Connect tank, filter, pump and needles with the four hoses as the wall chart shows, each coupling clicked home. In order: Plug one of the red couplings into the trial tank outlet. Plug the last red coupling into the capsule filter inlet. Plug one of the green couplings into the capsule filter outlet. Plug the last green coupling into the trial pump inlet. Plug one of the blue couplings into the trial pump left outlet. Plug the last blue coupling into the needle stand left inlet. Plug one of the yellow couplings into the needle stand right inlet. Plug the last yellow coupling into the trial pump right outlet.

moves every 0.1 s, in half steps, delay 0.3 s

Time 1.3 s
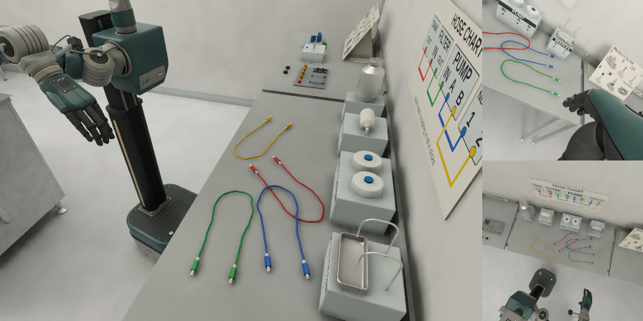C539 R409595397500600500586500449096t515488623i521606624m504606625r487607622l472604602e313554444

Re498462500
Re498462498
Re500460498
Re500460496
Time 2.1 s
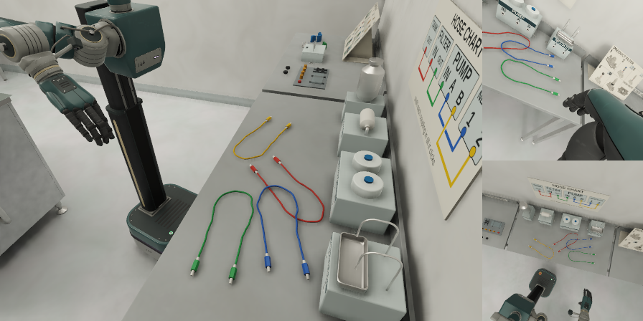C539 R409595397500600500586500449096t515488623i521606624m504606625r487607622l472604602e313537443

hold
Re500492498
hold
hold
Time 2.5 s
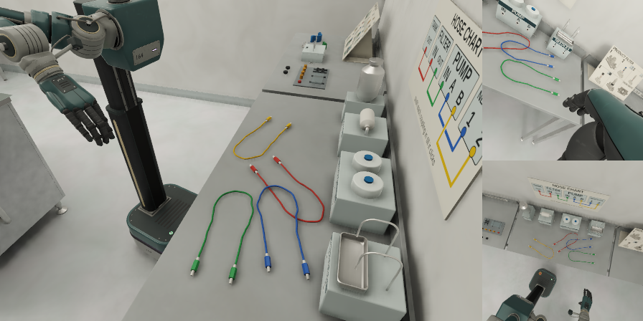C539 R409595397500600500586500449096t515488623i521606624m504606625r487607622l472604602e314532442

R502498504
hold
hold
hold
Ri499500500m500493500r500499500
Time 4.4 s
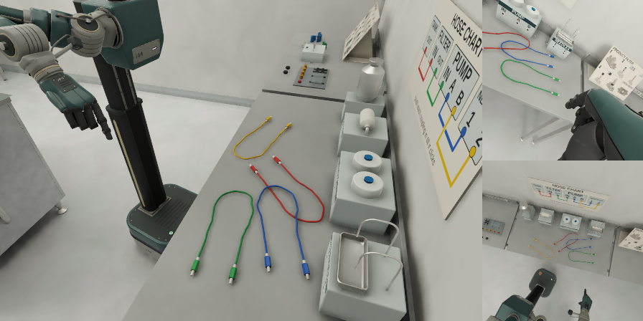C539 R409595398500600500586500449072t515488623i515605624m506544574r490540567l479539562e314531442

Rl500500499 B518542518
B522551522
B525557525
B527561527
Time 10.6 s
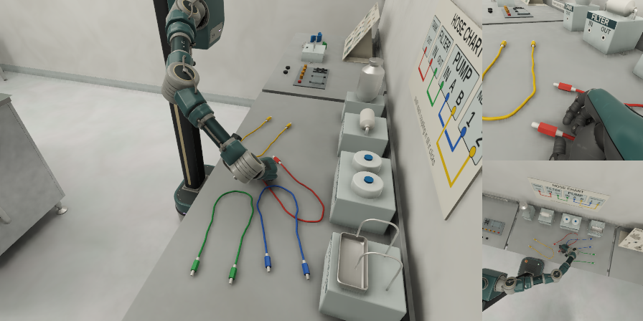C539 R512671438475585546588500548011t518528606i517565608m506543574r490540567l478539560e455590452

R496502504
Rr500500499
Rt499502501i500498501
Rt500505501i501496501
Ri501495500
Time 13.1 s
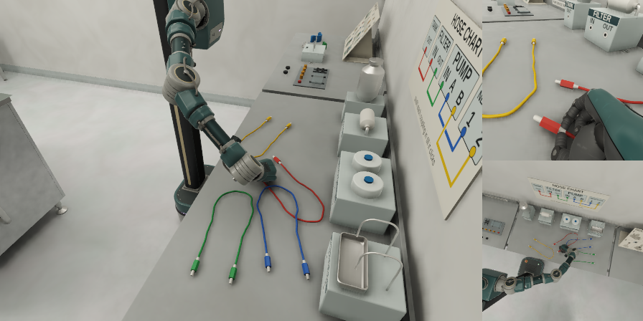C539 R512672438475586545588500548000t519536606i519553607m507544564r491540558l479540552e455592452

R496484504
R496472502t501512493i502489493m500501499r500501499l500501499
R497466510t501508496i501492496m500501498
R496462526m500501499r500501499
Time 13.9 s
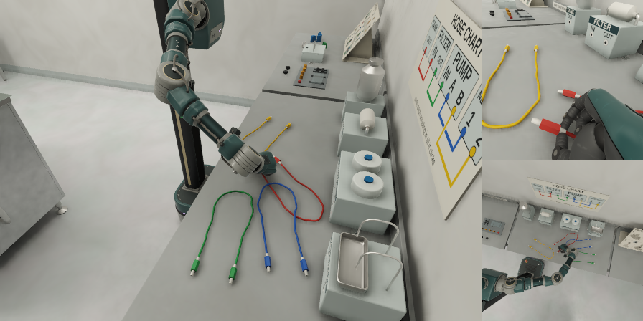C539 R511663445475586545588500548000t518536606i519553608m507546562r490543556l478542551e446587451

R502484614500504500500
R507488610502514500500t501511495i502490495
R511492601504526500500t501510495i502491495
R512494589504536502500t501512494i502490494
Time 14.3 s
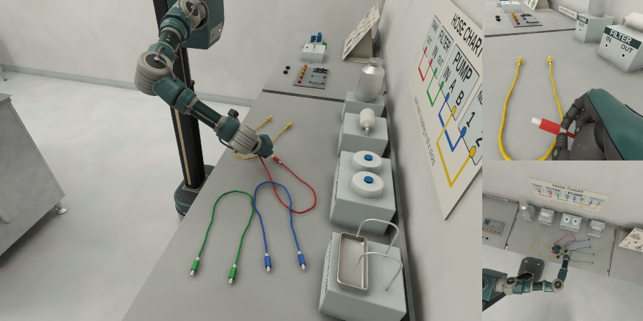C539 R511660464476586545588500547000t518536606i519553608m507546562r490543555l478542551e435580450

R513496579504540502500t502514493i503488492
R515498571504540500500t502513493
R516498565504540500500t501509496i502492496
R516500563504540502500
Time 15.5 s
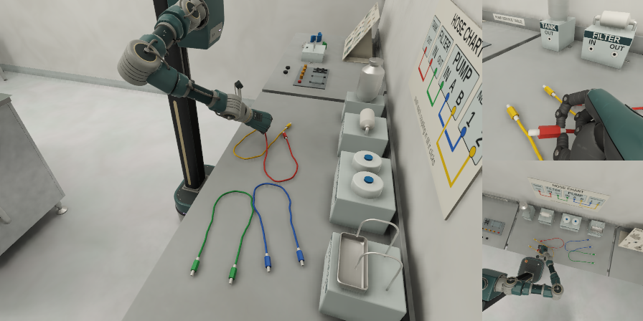C539 R520659498506582556599500489000t516537606i525552608m507546562r490543555l478542551e429574450

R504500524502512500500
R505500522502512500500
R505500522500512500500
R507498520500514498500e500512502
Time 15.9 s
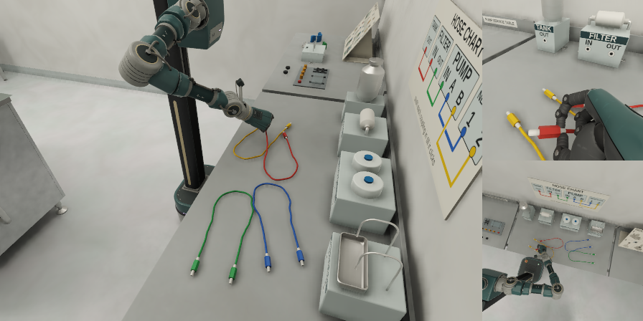C539 R521659502511582557598500481000t516537606i525552608m507546562r490543555l478542551e429575450

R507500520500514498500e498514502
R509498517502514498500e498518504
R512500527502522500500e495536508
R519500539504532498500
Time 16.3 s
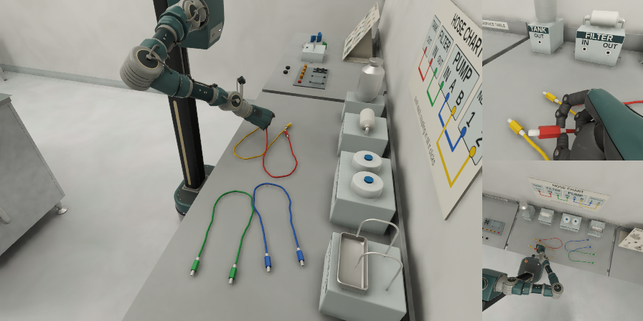C539 R523659505516581556596500473000t516537606i525552608m507546562r490543555l478542551e429579451

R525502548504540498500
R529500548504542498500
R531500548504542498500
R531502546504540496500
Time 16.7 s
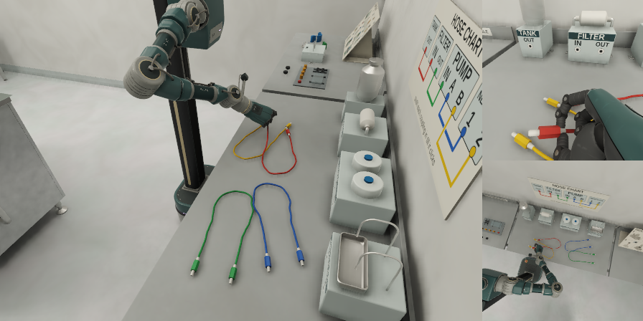C539 R528659513529580553587500451000t516537606i525552608m507546562r490543555l478542551e429590454

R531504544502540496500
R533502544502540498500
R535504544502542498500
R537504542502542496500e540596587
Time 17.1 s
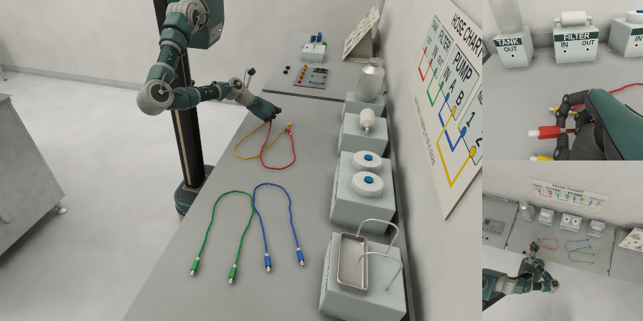C539 R534659520544578546572500431000t516537606i525552608m507546562r490543555l478542551e431612464

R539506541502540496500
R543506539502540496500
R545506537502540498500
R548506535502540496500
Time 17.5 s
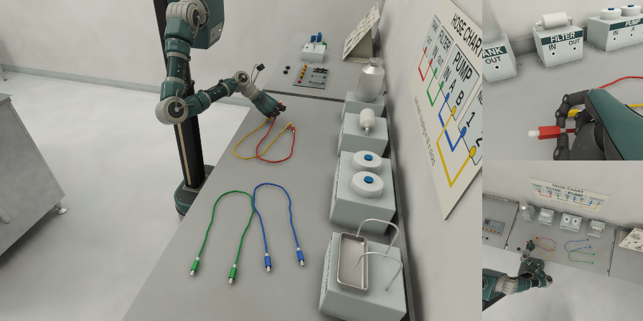C539 R544660529558575530547500412000t516537606i525552608m507546562r490543555l478542551e439632482

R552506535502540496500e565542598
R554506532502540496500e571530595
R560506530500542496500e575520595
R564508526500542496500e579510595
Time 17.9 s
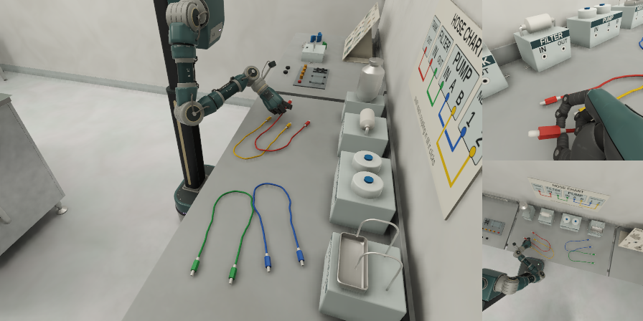C539 R555662535567573514520500402000t516537606i525552608m507546562r490543555l478542551e451644503

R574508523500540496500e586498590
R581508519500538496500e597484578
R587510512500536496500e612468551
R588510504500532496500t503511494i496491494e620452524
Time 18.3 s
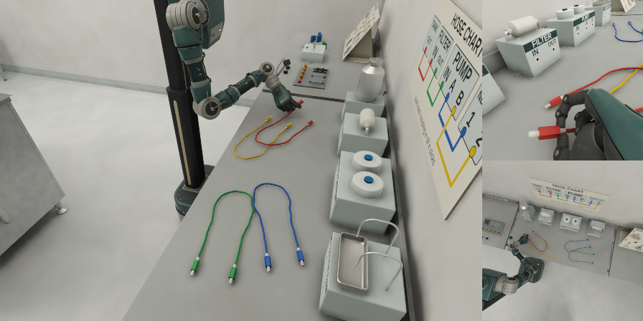C539 R569663539570571494491500400000t516537606i525552608m507546562r490543555l478542551e467647522

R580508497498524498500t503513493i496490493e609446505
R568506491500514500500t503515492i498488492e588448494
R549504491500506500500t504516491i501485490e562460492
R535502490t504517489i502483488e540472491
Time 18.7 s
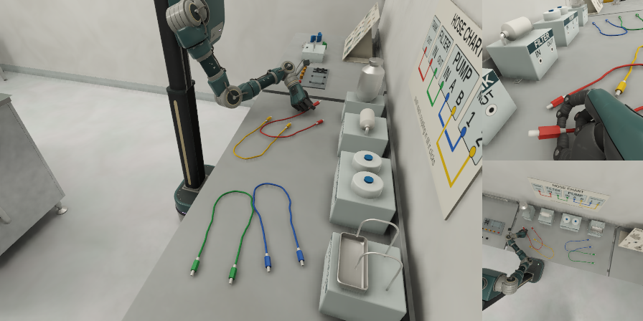C539 R587665539569570478471499404000t516538606i521552608m507546562r490543555l478542551e490638529

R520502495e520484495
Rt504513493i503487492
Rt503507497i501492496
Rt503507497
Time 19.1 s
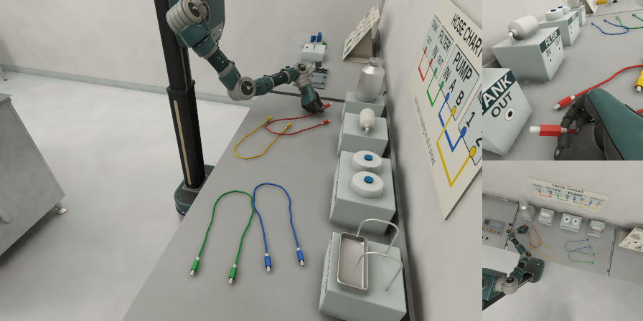C539 R594666537568569477469500405000t516540604i520549606m507546562r490543555l478542551e500632528

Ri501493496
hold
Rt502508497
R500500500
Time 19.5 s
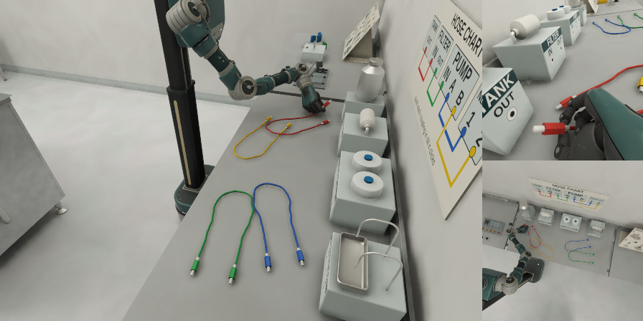C539 R594666537568570478469500405000t516540605i521549607m507546562r490543555l478542551e500632528

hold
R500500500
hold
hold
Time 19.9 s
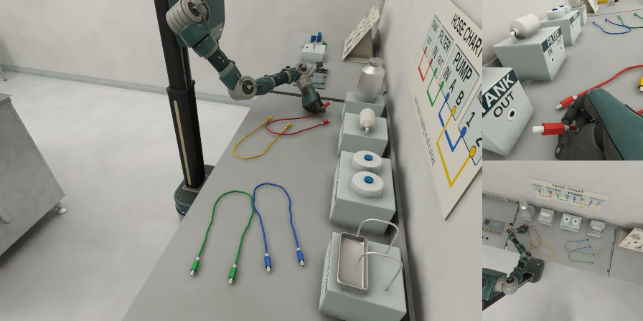C539 R594666536568570478469500405000t516541605i520549608m507546562r490543555l478542551e500632528

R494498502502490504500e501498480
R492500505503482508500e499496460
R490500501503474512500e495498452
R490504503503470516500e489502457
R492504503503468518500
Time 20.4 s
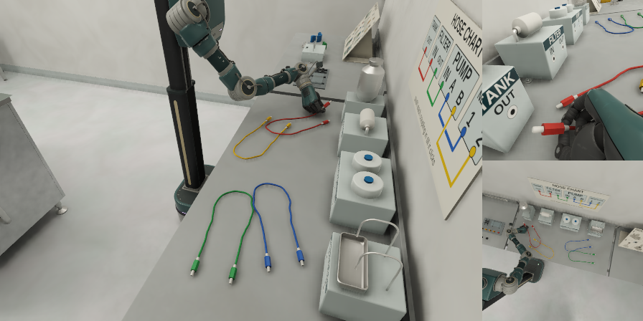C539 R593666537568572482475500403000t516541605i520549608m507546562r490543555l478542551e500631524

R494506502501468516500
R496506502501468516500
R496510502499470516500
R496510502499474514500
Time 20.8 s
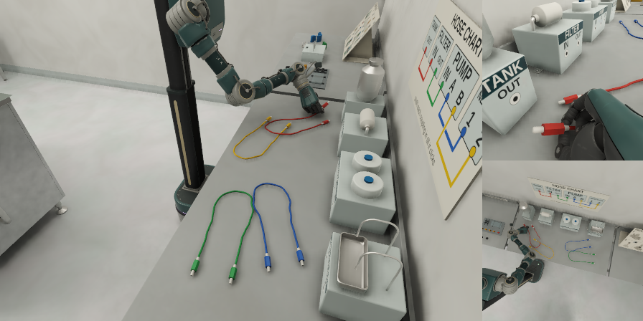C539 R592668538561579498496500400000t516541605i520549608m507546562r490543555l478542551e497632515

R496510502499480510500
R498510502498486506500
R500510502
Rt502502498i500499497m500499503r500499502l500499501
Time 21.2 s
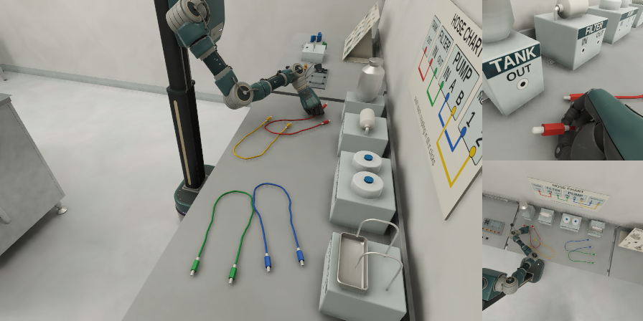C539 R591670538552585508516500401000t516541605i520549608m507546562r490543555l478542551e495631510

R498502502t502492502i499511500m500499506r500498506l501498505
Rt501485501i497519500m500498509r500499507l501497506
Rt500484502i497519500m500499506r500498508l500499505
Rt500489501i498515499m499500507r500499507
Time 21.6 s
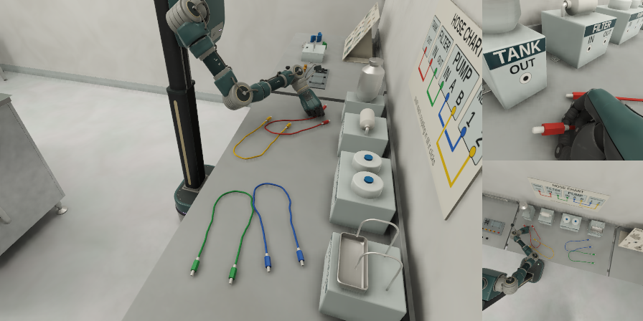C539 R591671538551586509518500402000t516540605i519552607m507545565r490542557l478541552e495631510

Rt500495500i499509499m499500507r500498505l500500502
Ri499504500m500500504r500500504
Ri500498500m501500500l500500502
Ri501496501m500500498r499501502l500500502
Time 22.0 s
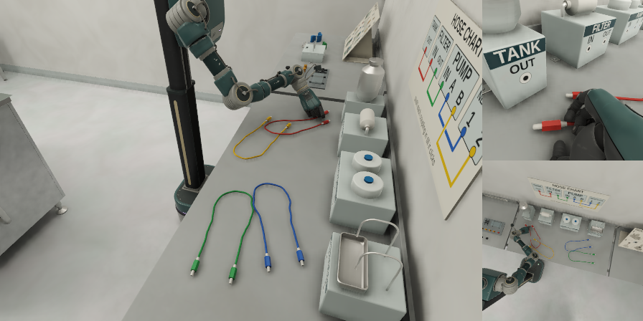C539 R591671538551586509518500402019t517524607i517573607m506544574r490540566l478540557e495631510

Ri501495501
hold
Ri500497500r500501500l501500500
Rt500503499i500496499m500500499r501500498
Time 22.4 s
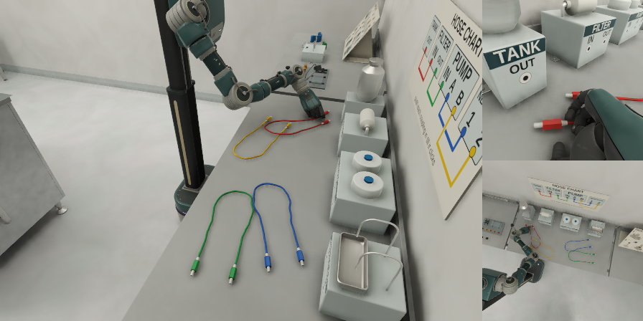C539 R591671538551586509517500402019t517523607i517571608m506544574r489540568l478539560e495631510

Rt500507498i500493497m500500497r501500497l501500497
Rt500508498i501493497
Rt500498501i500503501m500500501r500500499l500500501
Ri499507502l500500502
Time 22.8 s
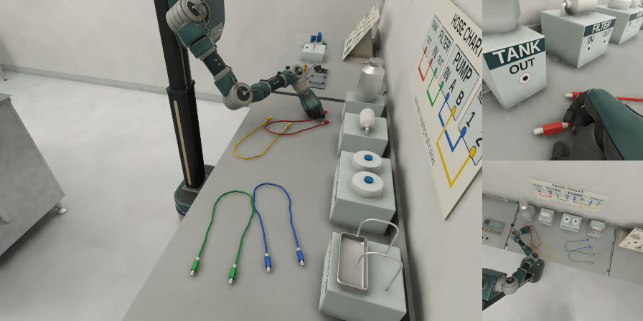C539 R591671538551586509517500402012t517527605i518566606m506543572r490540566l479539558e495631510

hold
Ri500502500
Rt500498500
hold
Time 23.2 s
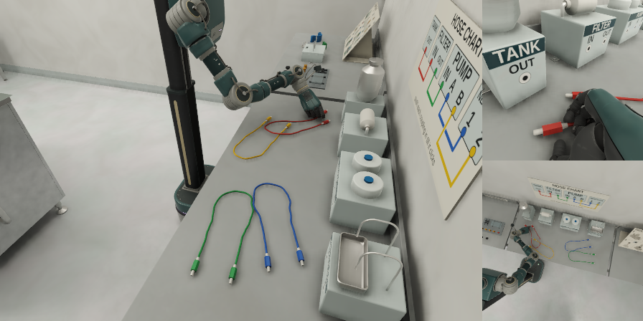C539 R591671538551586509518500402017t517525606i517570608m506543574r490540566l479539559e495631510

Rt499500500i500499500
R500498498500492500500t500504500i500495500
R502498494500482500500e494492468
R503498490500472500500t500503499i500497499
R503498490500464500500t500507498i501494497m500500497r500501498l500500498
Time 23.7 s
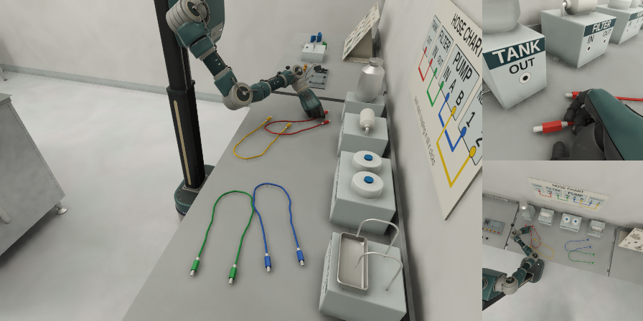C539 R591671538551586510519500402017t517524606i517570608m506543574r490540566l479539559e495631509

R503498492500462500500t501511496i502490495r500500497
R502498494500462498500t501511497i502490496m500500497r500500497l501500497
R502500498500466498500i501492498m500500497r500500497
R502500498500470500500t500502500i500497500m500500497r500500497l501501498e493482462
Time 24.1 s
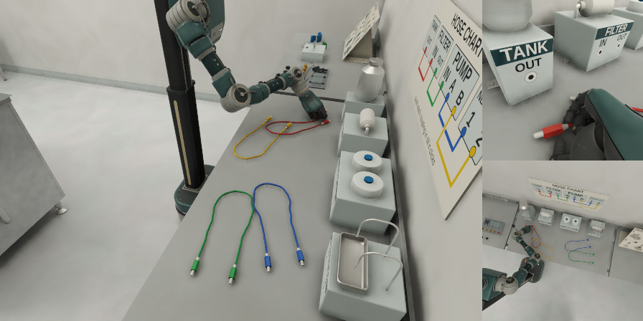C539 R591672536547586521541500409006t517532605i518563605m506543572r490540564l479539558e492629499

R502502500500478500500t500500501i500498501m500500497r500500497l500500498
R500504500500486500500m500500497r500500497l500500498
Rt500500501i500499501m500500497l500500498
R500504502m500501498r499501499l500501498
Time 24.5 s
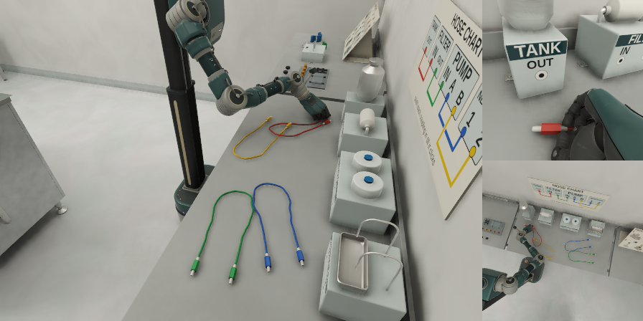C539 R592671535542586530559500419001t518536604i518560606m506543568r490540560l479540555e490626492

Rt500500501m500501500r499502500l500501499
Rt500502500i500497500m500500502r499502502l500500501
Rt501506497i501494498r500501501
R498502502t502511495i502490496m501500500r500501500l501500500
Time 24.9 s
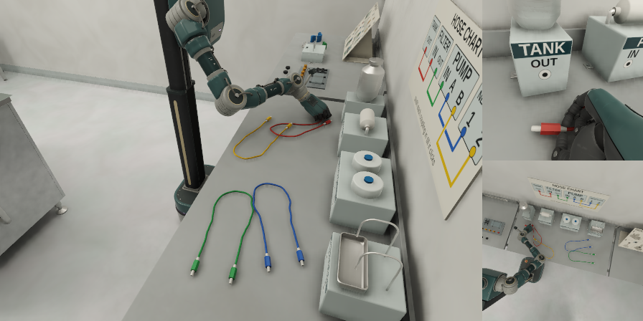C539 R592672535541586531561500421002t517535605i518560606m506544565r490540558l479540553e489626491

Ri502489495m500501498r500501499l500501498
Rm500500497r500501498
Rt502510495m500500497
Rm500501498r500501499l500501499
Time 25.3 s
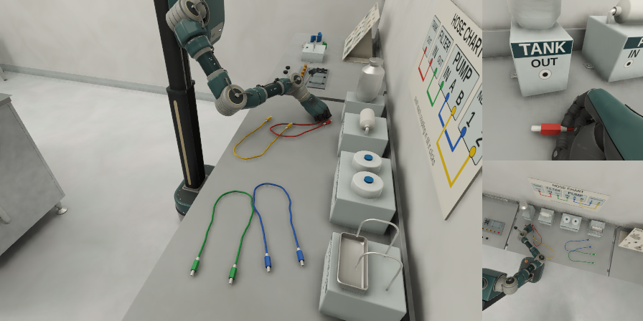C539 R592672535541586531561500421000t517537605i519558606m506544567r490541558l479540553e489626491

Rt502511494i502491497
Rr500501500
R498500502t502514492i502488495
R498494502t503516490i501486492
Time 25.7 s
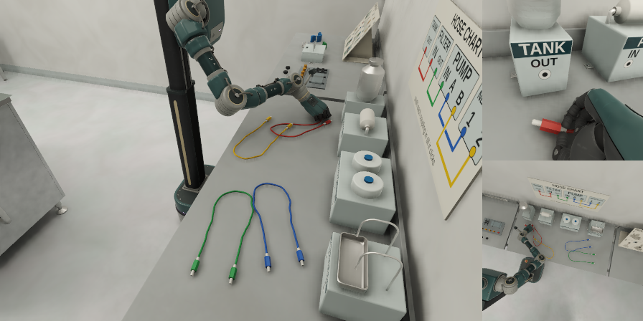C539 R592672535541586531561500421000t517538605i519556605m506545563r490542556l478542551e489626491

R500488502
R500476504t503512493i502490495m500500499r499501499l500500499
R498472504500502500500t502508496i501494498
R498474502502508498500i501494498
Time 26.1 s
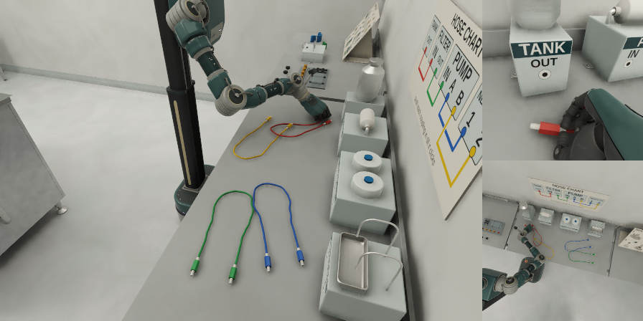C539 R592671535541586531561500421000t517539606i520555606m506545563r490542556l478542551e489626491

R498480502502516496500
R498486506504526496500e507508522
R499490508504532494500e512512531
R498492506504536494500
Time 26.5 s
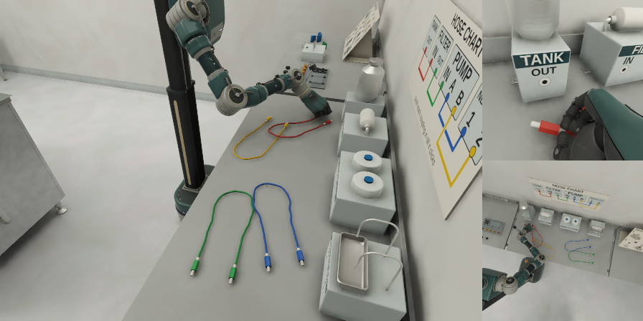C539 R592666535543585530558500419000t517538606i520555607m506545562r489543555l477542550e490626491

R496496506502538494500
R496496506501540492500
R497498508501540492500i501493496r500500501
R497500508501540492500i500493497
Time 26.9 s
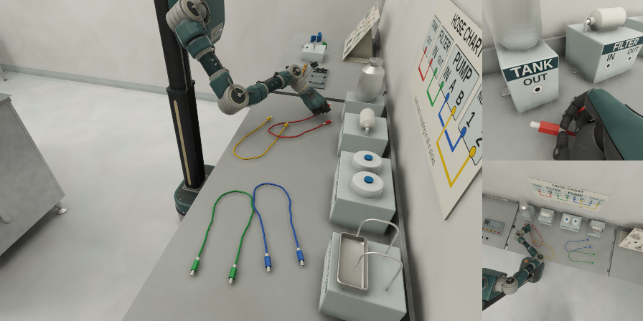C539 R592664536552583522538500408000t517538606i520555607m506545562r489543555l477542550e492629499

R497502508501540492500e522506553
R497504508499540492500
R499502508499540492500
R499504510500536494500
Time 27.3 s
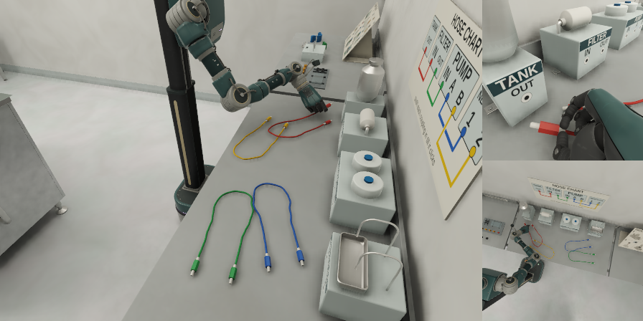C539 R592664536561579505507500400000t517538606i519555607m506545562r490543556l477542550e495632510

R501506508498532494500
R502506506498528494500e528484534
R504506504498522496500e531478520
R506504500500516498500
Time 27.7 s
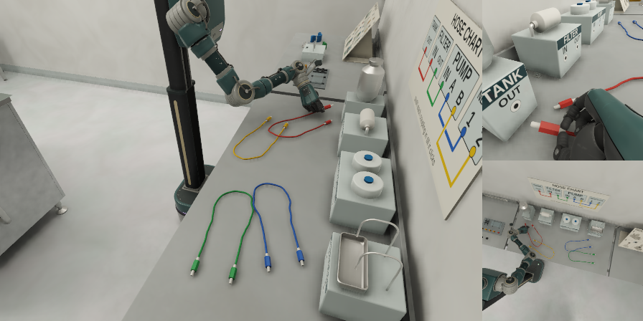C539 R592665537564576490484500401000t517538606i519555607m506545562r489543556l477542550e499632521

R504504500500510498500e519486509
R502502502
hold
hold
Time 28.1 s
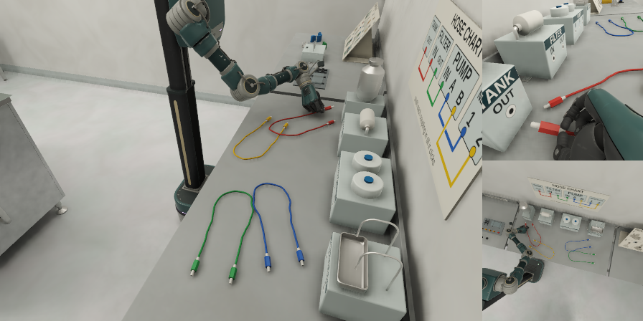C539 R593666537564574479469500405000t517538606i519555607m506545562r489543556l477542550e503628524

R506498496500500498500
R515496489500500496500e513486491
R523496482500502494500e521476487
R527496482500502494500e525472486
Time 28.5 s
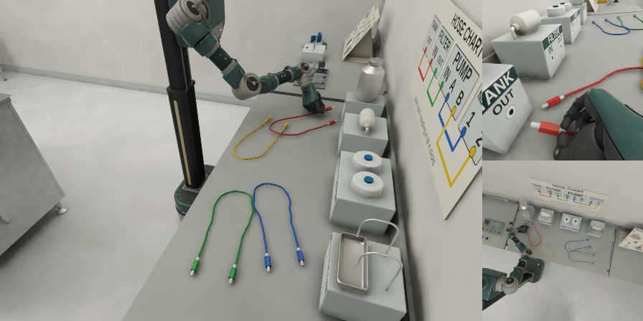C539 R594666536565573479469500405000t517538606i519555607m506545562r489543556l477542550e504628524

R525498486e524476494
R521498491500500498500e520480499
R518498497e516482501
R514498499e514484503
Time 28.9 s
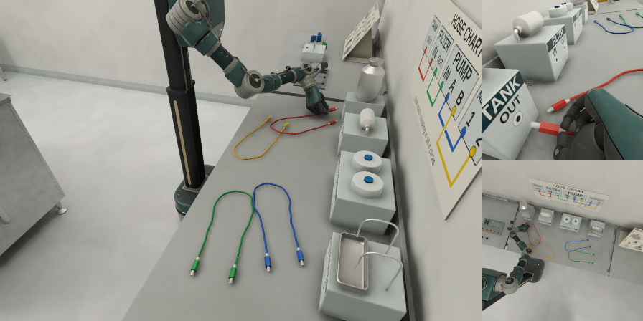C539 R599666533567571478468501405000t517538606i519555607m506545562r489543556l477542550e509623521

R510498499e514484501
R508498499502500502500e514484501
R504492502505506510500e522474506
R499484508507512522500e533460516
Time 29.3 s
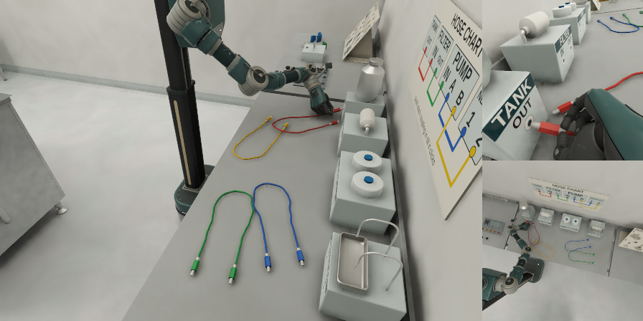C539 R603666532567571478468501405000t517538606i519555607m506545562r489543556l477542550e512620522

R501474512512516531500t503511494i502491495e544446527
R503470514514518535500t503513493i502489494e547436537
R505472514512516533500t503514491i502488493e545432545
R505476510510514529500t503516490i502486491e537438548
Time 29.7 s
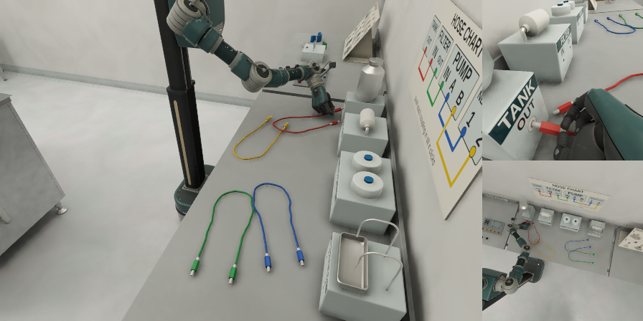C539 R602664532559578478463501407000t516538606i519555607m506545562r489543556l477542550e517613524

R505482508507508518500t503518489i501484490e525460536
Rt504518488i502483489
hold
R500498500500500500500t504518488
